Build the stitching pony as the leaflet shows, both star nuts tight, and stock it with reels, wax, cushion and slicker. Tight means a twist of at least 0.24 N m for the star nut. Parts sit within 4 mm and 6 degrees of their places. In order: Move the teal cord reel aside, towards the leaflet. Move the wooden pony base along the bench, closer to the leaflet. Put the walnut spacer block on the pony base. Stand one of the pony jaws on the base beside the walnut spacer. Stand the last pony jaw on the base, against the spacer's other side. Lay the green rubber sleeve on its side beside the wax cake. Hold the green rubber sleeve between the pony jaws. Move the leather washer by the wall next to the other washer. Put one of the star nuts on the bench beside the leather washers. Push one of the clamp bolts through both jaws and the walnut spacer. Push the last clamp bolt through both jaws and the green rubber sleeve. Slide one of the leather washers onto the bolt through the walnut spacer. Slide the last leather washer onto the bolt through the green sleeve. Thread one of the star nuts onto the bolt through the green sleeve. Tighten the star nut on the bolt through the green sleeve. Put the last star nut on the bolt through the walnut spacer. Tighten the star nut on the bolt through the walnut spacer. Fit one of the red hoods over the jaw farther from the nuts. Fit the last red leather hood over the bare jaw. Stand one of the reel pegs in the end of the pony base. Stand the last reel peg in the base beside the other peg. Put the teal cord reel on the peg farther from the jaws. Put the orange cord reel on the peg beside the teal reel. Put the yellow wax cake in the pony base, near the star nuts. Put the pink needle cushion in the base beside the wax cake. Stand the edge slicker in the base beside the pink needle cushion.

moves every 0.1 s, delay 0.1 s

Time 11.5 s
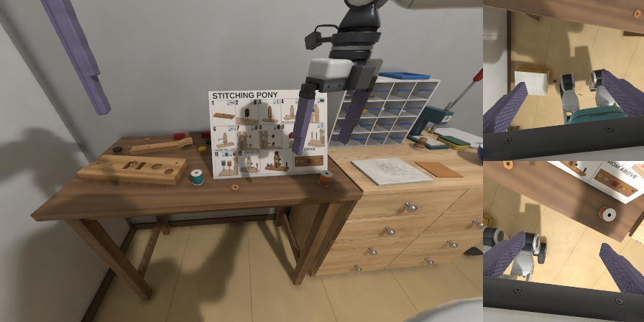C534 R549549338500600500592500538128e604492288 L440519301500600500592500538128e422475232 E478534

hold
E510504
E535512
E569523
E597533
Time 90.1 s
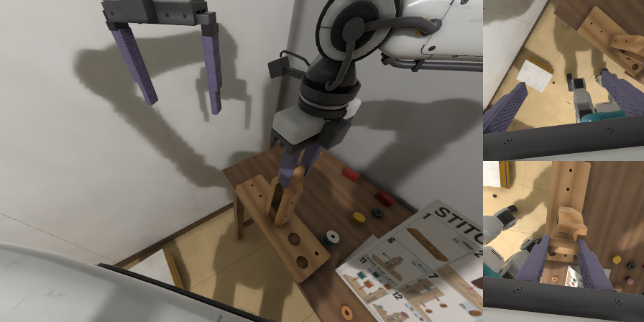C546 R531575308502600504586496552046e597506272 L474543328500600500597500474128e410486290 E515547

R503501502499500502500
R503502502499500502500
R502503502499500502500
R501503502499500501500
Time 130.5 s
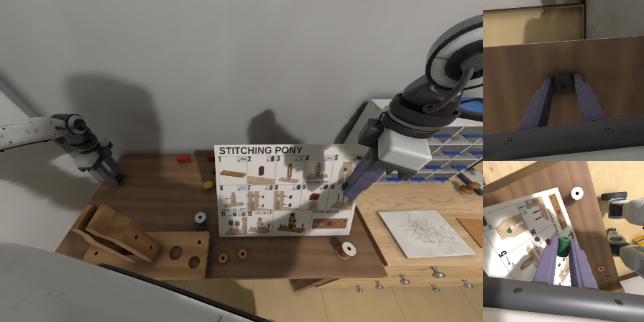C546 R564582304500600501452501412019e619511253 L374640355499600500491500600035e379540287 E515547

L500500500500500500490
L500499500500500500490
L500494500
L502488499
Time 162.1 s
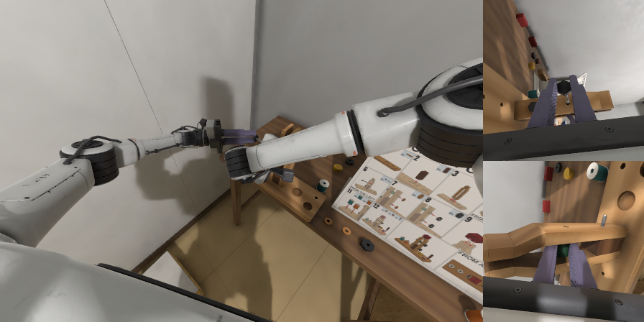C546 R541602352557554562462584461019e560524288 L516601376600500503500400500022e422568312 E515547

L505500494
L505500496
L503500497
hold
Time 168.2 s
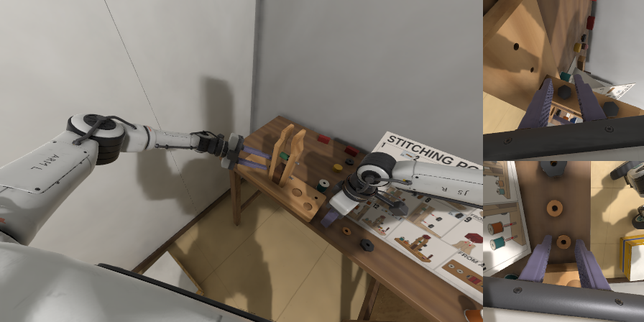C546 R577640312500600500417500445041e621539260 L530623362593536495535413536037e428556318 E515547

L506500494
L504500497
R500500501
hold
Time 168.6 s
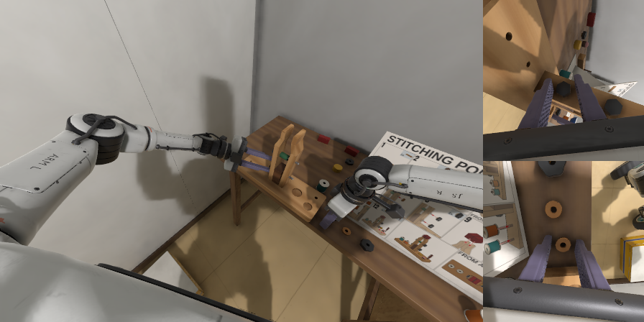C546 R577642311500600500417500445041e620541260 L533623360593536496535413536037e428556318 E515547

R500500500
hold
R500500500500500499460 L500500500500500500463
hold
R500500500500500500500
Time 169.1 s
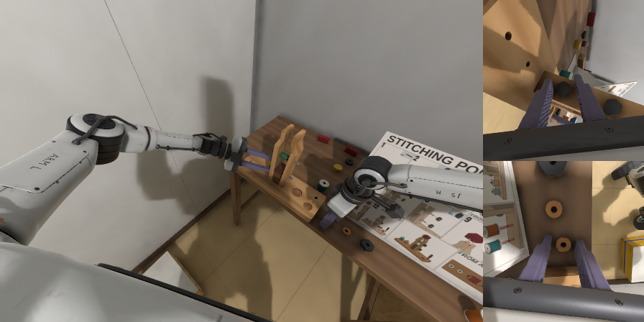C546 R577642311501600500417501445041e620541260 L533623360593536496535413536037e428556318 E515547

hold
hold
hold
R500497500
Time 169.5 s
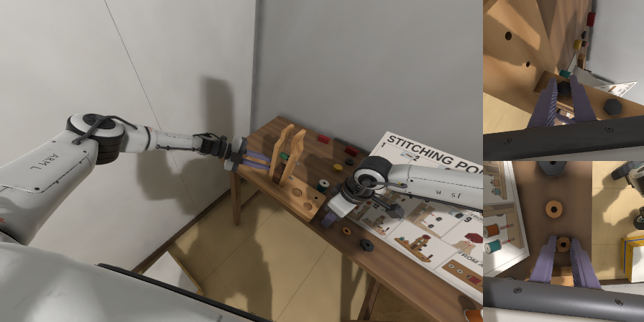C546 R577642311501600500417501445025e620541260 L533623360593536495535413536022e428556318 E515547

R500492500 L500500499
R497484503504499504500
R493476507510498511500
R488476512517497517500
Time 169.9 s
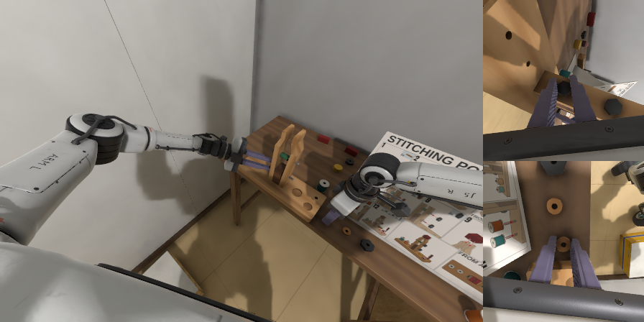C546 R576637312496600505417499444025e622539258 L533623360593536496535413536022e428556317 E515547

R484481515522496522500
R483487516525495524500
R483489516527495525500
R486491514524497522500
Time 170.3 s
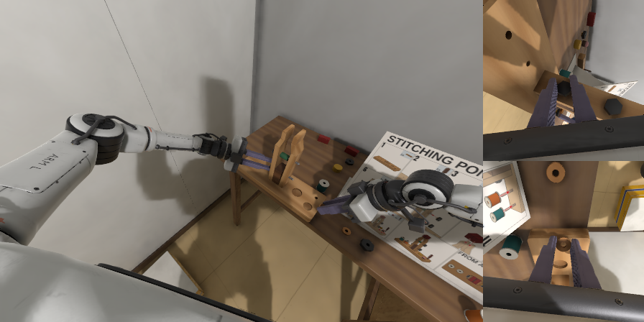C546 R569629319464586535423493437025e632542240 L533623360593536495535413536022e428556318 E515547

R490493512520498517500
R491496510517498514500
R492497509515499513500
R493497509515499512500
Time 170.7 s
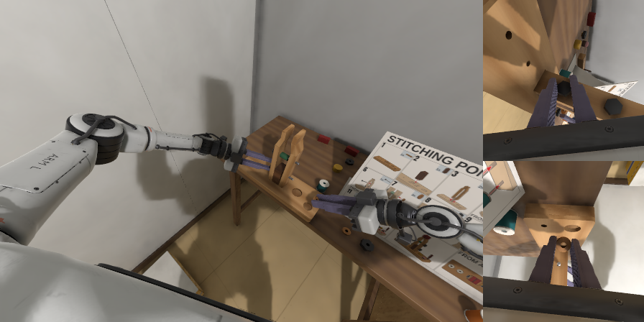C546 R564626324443561555427493432025e635551228 L533623360593536495535413536022e428556318 E515547

R493497509515499512500
R493496508516499512500e487543483
R492495509517499513500e483544487
R489493512521498516500e472555490
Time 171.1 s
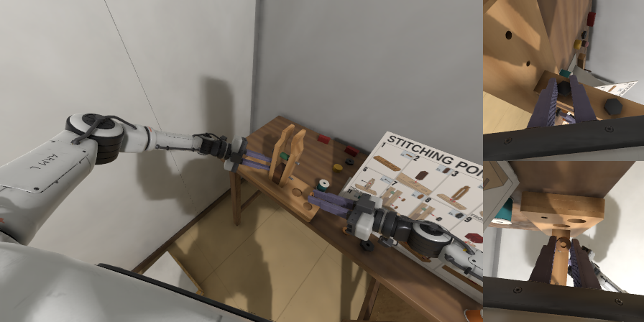C546 R562625328433535565429495430025e631568220 L533623360593536495535413536022e428555318 E515547

R488493514524499518500e462559496
R491495512518501514500e468543502
R492497508509501507500e481522504
R495498504e492508503
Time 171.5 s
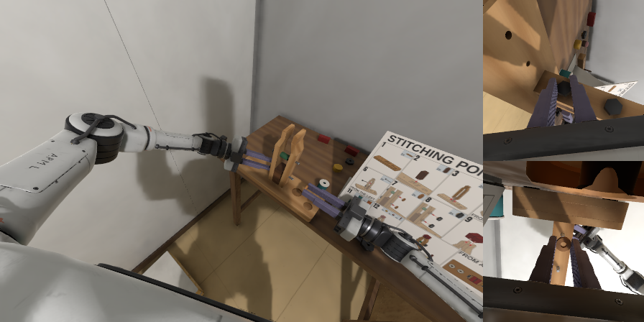C546 R557622333428501570430499428025e618589218 L533623360593536495535413536022e428555318 E515547

hold
hold
R499501500
R498500501
R496500504501500500500
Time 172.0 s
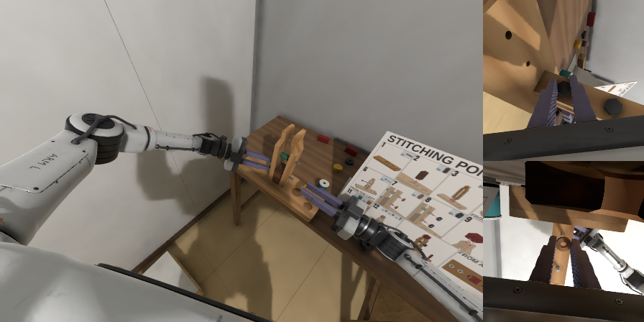C546 R557622334428500570430500428025e616591219 L533623360593536496535413536022e428555318 E515547

R493499507501500501500
R490499511501500501500
R488499513501500501500
R489499511
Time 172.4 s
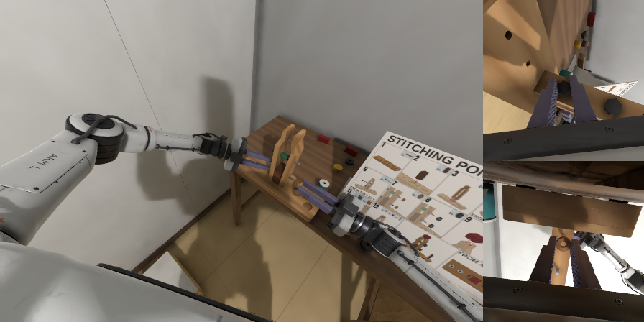C546 R554622337428498570430500428025e613593222 L533623360593536496535413536022e428555318 E515547

R493500507
R496500505
R496500504
R495501504
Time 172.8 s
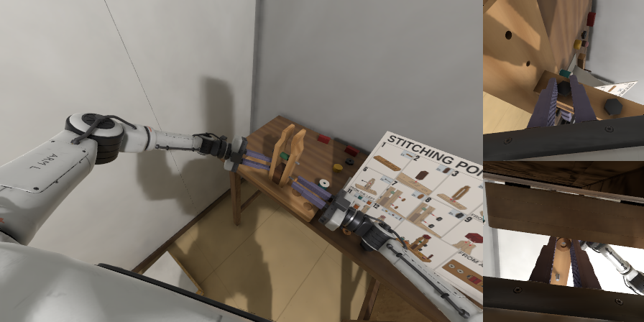C546 R550622340428497570430500428025e611595225 L533623360593536496535413536022e428555318 E515547

R494501505
R494500506
R494500506
R496500504
